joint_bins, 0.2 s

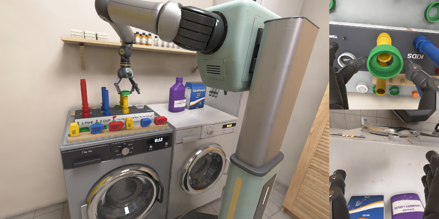R joints -24 110 19 143 -71 5 61, 324 -351 211, 0 0 -100, 0 100 0, 126, tips 0 -75 145, 23 74 147, 0 74 147, -23 74 147. L joints 108 30 -119 83 -73 18 42, 605 228 209, 0 0 -100, 16 99 0, 52, tips 0 37 145, 23 -79 145, 0 -32 146, -23 -86 142. Torso joints 839. Base. Camera -304 613 409, 75 -58 -30, -59 -80 6

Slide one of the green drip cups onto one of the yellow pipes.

128 128 128 128 128 128 128 255 128 128 128 128 128 128 128 128 128 128 128 128 127 129 128 131 130 125 129 75 128 128 128 128 128 128 128 128 128 128 128 128 128 128 128 128
